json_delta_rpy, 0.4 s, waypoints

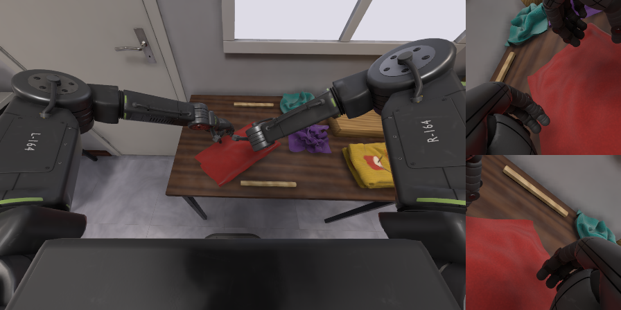R 506 -99 835, 3 -1 -100, 95 -32 3, 43, tips 12 12 104, 18 67 105, 3 68 105, -10 68 102, -23 69 92. L 540 33 834, 0 1 -100, -69 72 1, 43, tips 13 -11 105, 18 -67 105, 4 -67 105, -11 -68 102, -23 -70 92. Base. Head 0 58. Camera 123 0 1362, 53 0 -85, 0 -100 0

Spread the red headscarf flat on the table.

{"right": {"position": {"x": 58.7, "y": -14.6, "z": 1.0}, "rotation": {"roll": -0.4, "pitch": -0.9, "yaw": 21.8}, "grip": 0.54, "thumb": {"thumb_x": 0.1, "thumb_y": -1.2, "thumb_z": 0.0}, "index": {"index_x": 0.2, "index_y": 0.5, "index_z": 0.0}, "ring": {"ring_x": 0.0, "ring_y": -0.2, "ring_z": 0.0}, "little": {"little_x": -0.1, "little_y": 0.0, "little_z": 0.0}}, "left": {"position": {"x": -22.7, "y": 43.8, "z": 2.3}, "rotation": {"roll": -0.1, "pitch": -0.6, "yaw": 30.5}, "grip": 0.56, "thumb": {"thumb_x": 0.1, "thumb_y": 0.7, "thumb_z": 0.0}, "index": {"index_x": 0.0, "index_y": -0.4, "index_z": 0.0}, "middle": {"middle_x": -0.5, "middle_y": 0.2, "middle_z": 0.0}, "ring": {"ring_x": 0.0, "ring_y": -0.6, "ring_z": 0.0}, "little": {"little_x": -0.1, "little_y": 0.2, "little_z": -0.1}}, "base": {"forward": 0.1, "left": 0.1, "turn_left": 0.0}, "head": {"pan": 0.1, "tilt": -0.1}}
